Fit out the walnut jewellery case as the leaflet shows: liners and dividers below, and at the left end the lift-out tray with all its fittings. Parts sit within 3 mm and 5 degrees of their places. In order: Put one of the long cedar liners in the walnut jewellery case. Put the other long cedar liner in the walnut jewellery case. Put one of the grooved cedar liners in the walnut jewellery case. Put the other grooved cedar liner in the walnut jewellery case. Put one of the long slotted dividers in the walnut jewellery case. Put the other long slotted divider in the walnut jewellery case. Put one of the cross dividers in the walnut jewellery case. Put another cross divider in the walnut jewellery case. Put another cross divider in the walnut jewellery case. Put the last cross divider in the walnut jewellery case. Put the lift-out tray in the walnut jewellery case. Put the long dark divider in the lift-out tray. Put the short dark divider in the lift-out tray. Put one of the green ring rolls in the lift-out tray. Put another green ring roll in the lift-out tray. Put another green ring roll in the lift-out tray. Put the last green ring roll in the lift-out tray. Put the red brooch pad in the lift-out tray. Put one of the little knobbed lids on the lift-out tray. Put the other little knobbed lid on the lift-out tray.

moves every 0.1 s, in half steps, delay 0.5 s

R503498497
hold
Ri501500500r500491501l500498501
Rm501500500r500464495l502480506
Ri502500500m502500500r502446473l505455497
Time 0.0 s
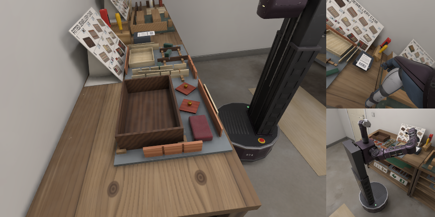C542 R511543553500600500401500512081t513490603i518589604m503590605r489590602l476588586e591505586

Rr502456456l506448473
Rl504466460
hold
Rl500500488
Rr500500498l501500497
R500496497r500500498l501500498
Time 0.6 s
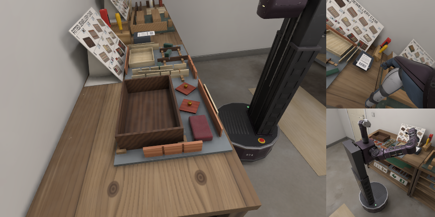C542 R511543553500600500401500512081t513490603i519589604m504590605r489554597l478566591e591505586

R500486497e500486500
R500470497r500500498l500500499e501472501
R503454497l500500499e501458501
R503444497e501452501
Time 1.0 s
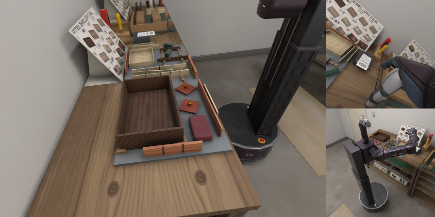C542 R511543553500600500401500512081t513489603i520589604m505590605r491533559l482532553e591505586

R503440497l500501499e501448499
R503450497r500501499e500454500
R503452497e500456500
R501454499e501456501
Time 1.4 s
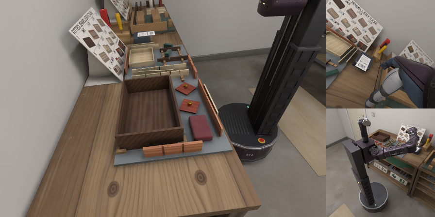C542 R511539553500600500401500512081t513489603i520589604m505590605r491533557l482532551e591503586

R500454497e500456500
R502456496e500456500
R502456496e501458501
R503456497e501458501
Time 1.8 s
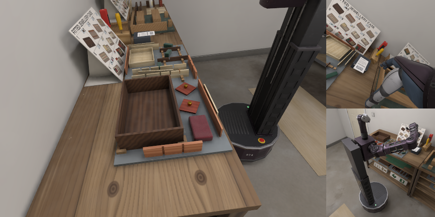C542 R511529553500600500401500512081t513489603i520589604m505590605r491533556l482533550e591493586

R501456499e501458501
R501458499e501458501
R502458496e501458501
R502464496e500460503
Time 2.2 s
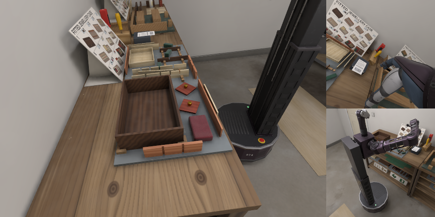C542 R511520553500600500401500512081t513489603i520589604m505590605r491534556l482533550e591485586

R503476497e500470503
hold
hold
hold
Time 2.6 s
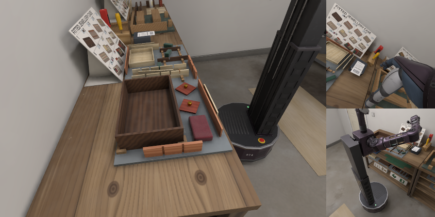C542 R511512553500600500401500512081t513489603i520589604m505590605r491534556l482533550e591476586

hold
hold
hold
B504504505
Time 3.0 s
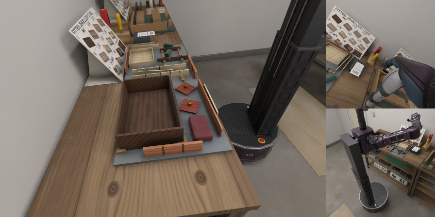C542 R511508553500600500401500512081t513489603i520589604m505590605r491534556l482533550e591470586

B510512515
B519523528
B526532539
B532540548
B536546555
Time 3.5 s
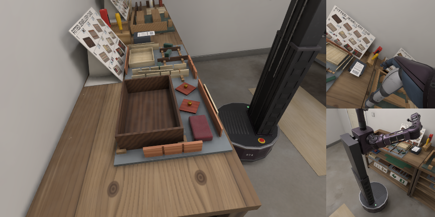C542 R511508553500600500401500511081t513489603i520589604m505590605r491534556l482533550e591470586

B539550560
B539551562
B539551562
B538548558
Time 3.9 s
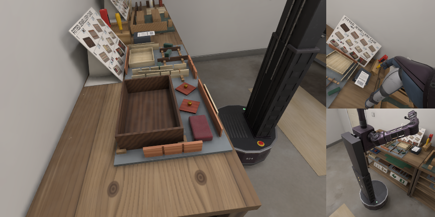C542 R493508525500600500400500500081t513489603i520589604m505590605r491534556l482533550e569470567

B535545554
B531539547
B524530537
B517520526
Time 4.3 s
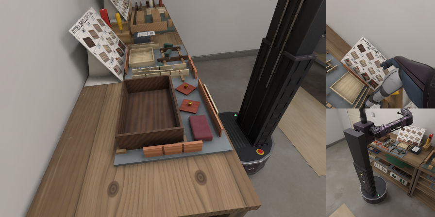C542 R472509482500600500401500485081t513489603i520589604m505590605r491534556l482533550e544470540

B509511514
hold
hold
hold
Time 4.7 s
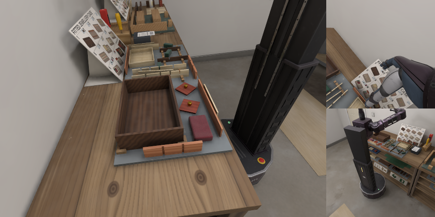C542 R459509437500600500405501470081t513489603i520589604m505590605r491534556l482533550e521470505

hold
hold
hold
R503498497
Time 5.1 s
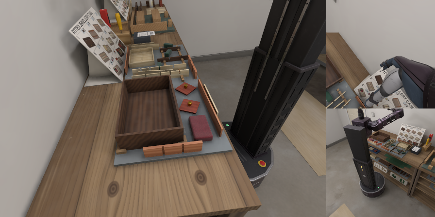C542 R457508427500600500406500466081t513489603i520589604m505590605r491534556l482533550e515470494

hold
hold
hold
hold
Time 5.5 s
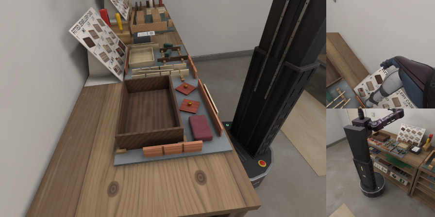C542 R457508428500600500406500467081t513489603i520589604m505590605r491534556l482533550e515470493

R503500497
R500504497
R494514497497500500500e494522503
R486528497494498500500e491538505
R479542501493498501500e490548507
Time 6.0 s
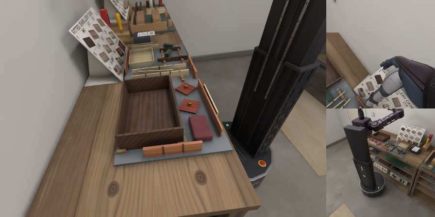C542 R457508428500600500406500467081t513489603i520589604m505590605r491534556l482533550e515470493

R472554505491500503500e490558507
R468566510490502501500e491570508
R467578520490504501500e494580511
R465588533490506501500e499588517
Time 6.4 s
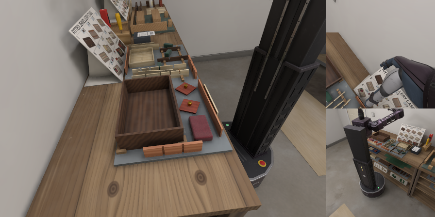C542 R457509427500600499406500466081t513489603i520589604m505590605r491534556l482533550e514472493

R467596547493510501500e511592520
R471606563496512501500e516596523
R475610575500514503500e525590526
R481610586503516503500e532584528
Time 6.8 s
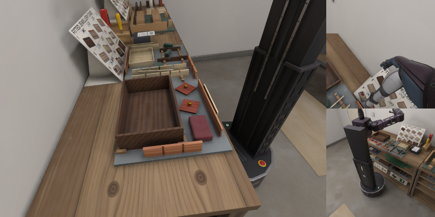C542 R451519428500600494406498466081t513489603i520589604m505590605r491534556l482533550e512482494

R489610594504518502500e536576530
R498602600507518502500e539566530
R505592599510516502500e539556530
R511578591511514500500e536542527
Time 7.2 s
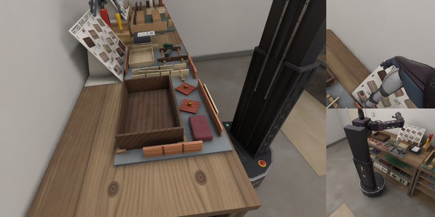C542 R444538437500599489404496472081t513489603i520589604m505590605r491534556l482533550e513500497

R511562577510510502500e530534521
R512546560508508500500e525526515
R510530540506506500500
R505514520
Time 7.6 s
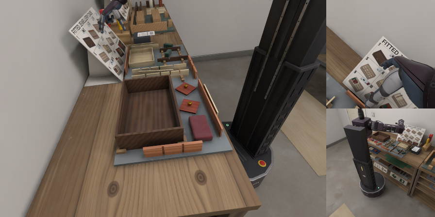C542 R441559455498600491402496482081t513489603i520589604m505590605r491534556l482533550e519515503

R503504506
hold
R503498497
hold
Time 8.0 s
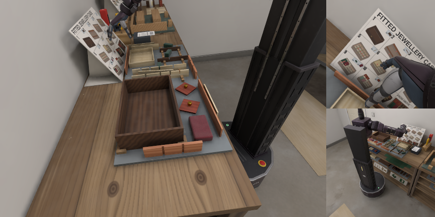C542 R442572471497600498401496489081t513489603i520589604m505590605r491534556l482533550e526522507

hold
hold
R503496497
R504496496
hold
